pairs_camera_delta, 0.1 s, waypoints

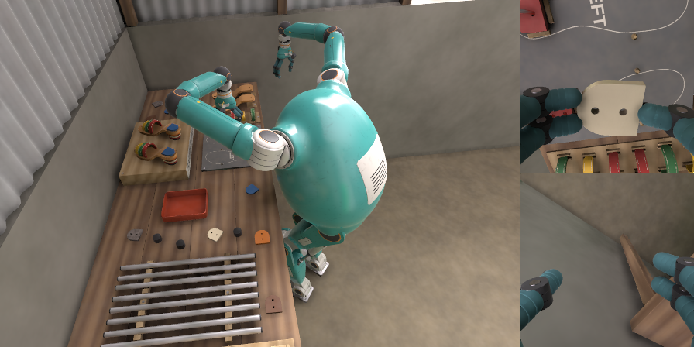R 134 -568 1747, 3 71 70, -75 48 -46, 78, tips 0 -48 145, 12 47 147, -12 47 146. L -143 -224 1407, 5 71 70, -99 -5 12, 43, tips 0 33 131, 12 -27 130, -12 -27 130. Base. Camera 956, -4 -71 -71

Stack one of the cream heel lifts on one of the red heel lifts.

R: position x=+0 y=+0 z=+0 rotation rx=+0.2 ry=-0.2 rz=-0.2 grip=-1 thumb thumb_x=+0 thumb_y=+0 thumb_z=+0 index index_x=+0 index_y=+0 index_z=+0 middle middle_x=+0 middle_y=-1 middle_z=+0 | L: position x=+23 y=-16 z=+23 rotation rx=+0.2 ry=-2.2 rz=-2.8 grip=-13 thumb thumb_x=+0 thumb_y=-8 thumb_z=-2 index index_x=+0 index_y=+6 index_z=-2 middle middle_x=+0 middle_y=+5 middle_z=-2 | base forward=+0 left=+0 turn_left=+0.0
